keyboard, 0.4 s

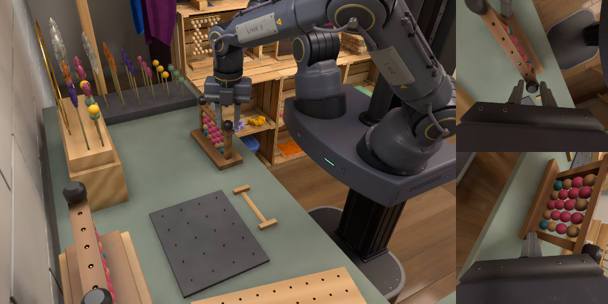R -54 577 926, -29 70 -65, -28 -71 -64, 0. L 3 479 765, 0 100 0, 99 0 -11, 33. Base. Camera 612, 0 60 80, 100 -1 0

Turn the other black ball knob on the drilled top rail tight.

L> q48
